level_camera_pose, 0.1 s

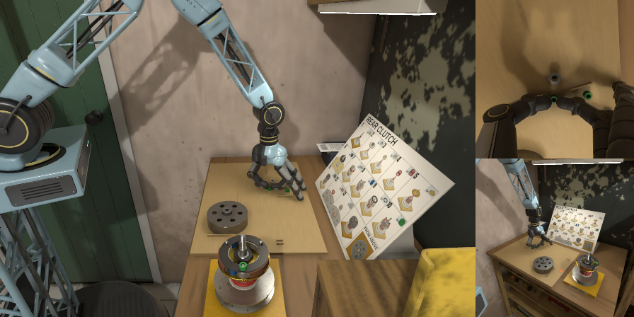R 94 552 840, 3 100 0, 93 -3 -36, 7, tips 0 -17 158, 30 110 168, 0 13 160, -30 110 168. Camera 570, -2 46 89, 100 4 0
R523638460503600500593497464007t500500500i500500500m500500500r500500500

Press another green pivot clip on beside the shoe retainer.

R523636460503600500593497464000t500502499i500495503m500496498r500494503
